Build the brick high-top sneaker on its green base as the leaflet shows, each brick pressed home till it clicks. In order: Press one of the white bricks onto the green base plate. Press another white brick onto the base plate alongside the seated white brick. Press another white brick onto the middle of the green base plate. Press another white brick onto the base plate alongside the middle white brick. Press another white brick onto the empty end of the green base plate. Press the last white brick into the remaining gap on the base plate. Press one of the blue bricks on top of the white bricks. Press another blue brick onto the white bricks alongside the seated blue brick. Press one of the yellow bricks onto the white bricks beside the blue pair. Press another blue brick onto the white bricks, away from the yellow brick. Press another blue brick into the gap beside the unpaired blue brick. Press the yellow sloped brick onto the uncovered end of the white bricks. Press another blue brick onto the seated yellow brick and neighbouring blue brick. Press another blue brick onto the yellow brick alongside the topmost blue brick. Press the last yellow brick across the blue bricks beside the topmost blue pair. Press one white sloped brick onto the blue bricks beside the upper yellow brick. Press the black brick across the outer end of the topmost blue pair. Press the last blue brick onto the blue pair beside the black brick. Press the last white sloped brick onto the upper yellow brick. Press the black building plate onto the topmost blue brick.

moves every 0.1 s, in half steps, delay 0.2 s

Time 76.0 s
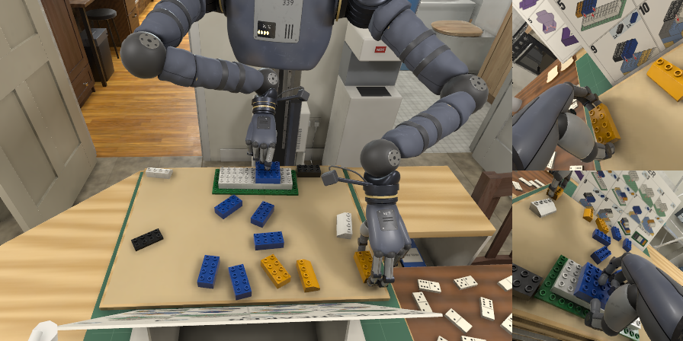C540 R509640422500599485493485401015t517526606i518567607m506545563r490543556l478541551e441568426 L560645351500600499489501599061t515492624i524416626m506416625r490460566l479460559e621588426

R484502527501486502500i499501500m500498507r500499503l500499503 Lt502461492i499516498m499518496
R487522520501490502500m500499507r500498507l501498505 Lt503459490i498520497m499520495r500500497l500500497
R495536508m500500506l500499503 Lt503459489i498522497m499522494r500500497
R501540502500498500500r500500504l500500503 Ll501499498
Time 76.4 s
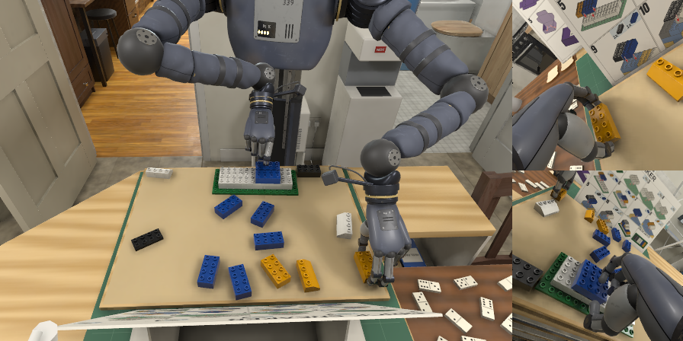C540 R508638426500599485498485401018t517524606i517570607m506543567r490542559l478541553e439566426 L560645351500600499489501599058t515489624i524416625m506416625r490460564l479460558e621588426

R502546503i500500503r500500502l500500502 Lr500500497l501499498
R502544503m500500501r500500502 Lr500500497l500499498
R502536503i499499507
R500506504i499498508l501500501 Lr499499497l500500498
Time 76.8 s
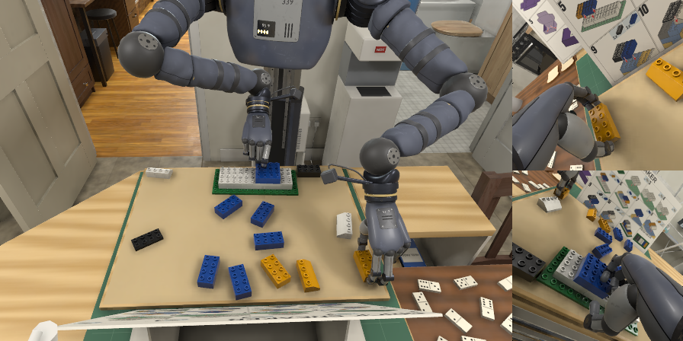C540 R507642426501598482500482402019t517524606i518571602m506543573r490541564l478540558e440568427 L560645351500600499489501599057t515489624i523416625m506416625r491460561l479460555e621588426

R500478504i499498509
R501478502i499499508l501499501 Li499522497l500499498
R500486500i500500502
Ri500500498 Lt502459489m500521495r500499499
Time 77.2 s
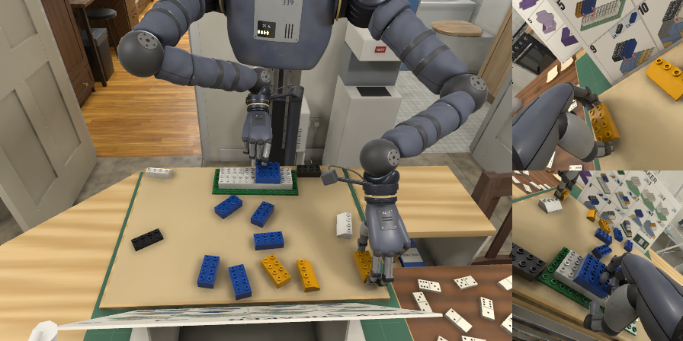C540 R507640427501599484500484401018t517524606i517571609m506543574r490541566l479540559e439567426 L560646351500600500489500599057t515489624i523417625m506417625r490459557l479459552e621588426

hold
Rt499499500i500501497m500500501 L500498500
R495490491 L499486503r500498499
R488482481 L495470510
